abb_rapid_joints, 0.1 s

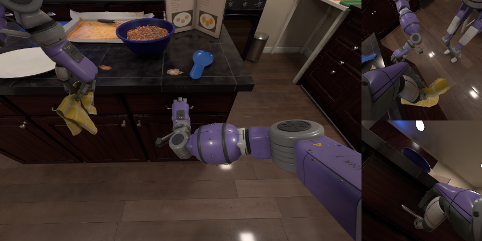R joints 82 15 -106 82 -29 -75 114, 604 14 830, 71 1 -71, 71 1 71, 31, tips 15 24 124, 21 69 125, 4 70 125, -12 70 122. L joints 112 58 -76 99 96 -97 -48, 469 288 1042, 0 50 -87, -1 87 50, 0, tips 15 -39 125, 22 -52 126, 2 -49 125, -12 -47 122. Torso joints 440. Base. Head 0 52. Camera 158 0 1318, 62 0 -78, 0 -100 0
T_ROB_R: MoveAbsJ [82.4,15.3,-105.6,82.1,-29.0,-75.3,114.3], vmax, fine, tool0;
T_ROB_R: g_MoveTo 30.8;
T_ROB_R: Set_thumb [15.1,23.8,124.1];
T_ROB_R: Set_index [20.8,69.2,124.9];
T_ROB_R: Set_middle [3.7,70.1,125.3];
T_ROB_R: Set_ring [-12.4,70.1,121.9];
T_ROB_L: MoveAbsJ [112.4,58.1,-75.9,99.0,95.6,-97.1,-47.6], vmax, fine, tool0;
T_ROB_L: g_MoveTo 0.0;
T_ROB_L: Set_thumb [15.0,-39.1,124.7];
T_ROB_L: Set_index [22.3,-52.4,126.3];
T_ROB_L: Set_middle [2.0,-48.6,125.3];
T_ROB_L: Set_ring [-12.4,-47.2,122.0];
Set_torso [440.4];
Set_base [0.0,0.0,0.0];
Set_head [0.1,51.5];

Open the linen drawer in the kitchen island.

T_ROB_R: MoveAbsJ [82.5,14.1,-105.5,78.1,-28.9,-72.7,115.5], vmax, fine, tool0;
T_ROB_R: g_MoveTo 30.6;
T_ROB_R: Set_thumb [15.3,22.8,124.3];
T_ROB_R: Set_middle [4.1,69.5,124.6];
T_ROB_R: Set_ring [-12.3,70.2,121.9];
T_ROB_L: Set_thumb [18.3,-69.5,110.4];
T_ROB_L: Set_index [19.5,-32.3,117.0];
T_ROB_L: Set_middle [4.9,-40.1,120.0];
